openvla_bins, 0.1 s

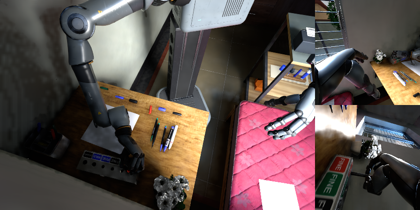R -107 252 616, -27 95 -13, 89 20 -42, 0, tips 18 36 108, 25 56 109, 6 44 69, -13 41 61. L 365 35 541, -62 34 71, 34 -70 62, 96, tips 17 13 122, 29 -106 123, 6 -107 125, -18 -107 121. Base. Camera 754, -1 -51 -86

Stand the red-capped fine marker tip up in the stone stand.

129 127 128 128 128 128 0 128 127 128 128 129 128 128 128 128 128 128 128 128 128 128 128 128 128 255 128 128 128 128 128 128 128 128 128 128 128 128 128 128 128
